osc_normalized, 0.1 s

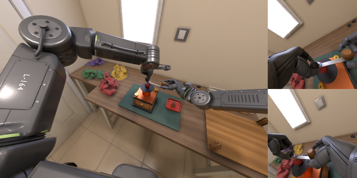R 545 -85 229, 22 91 -36, 97 -24 0, 18, tips 13 18 104, 13 61 105, 5 36 62, -8 34 56, -18 33 50. L 563 6 246, 0 0 -100, -99 -11 0, 11, tips 13 -23 104, 12 -56 105, 6 -38 53, -8 -36 47, -18 -35 43. Base. Camera 134 13 576, 70 13 -70, 18 -98 0

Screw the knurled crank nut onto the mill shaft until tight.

[0.000, 0.000, 0.000, 0.000, 0.000, 0.000, 0.54, 0.000, 0.000, 0.000, 0.000, 0.000, 0.000, 0.000, 0.000, 0.000, 0.000, 0.000, 0.000, 0.000, 0.000, 0.000, 0.007, -0.005, 0.006, 0.000, 0.000, 0.000, 1.00, 0.000, 0.000, 0.000, 0.000, 0.000, 0.000, 0.000, 0.000, 0.000, 0.000, 0.000, 0.000, 0.000, 0.000, 0.000, 0.000, 0.000, 0.000]
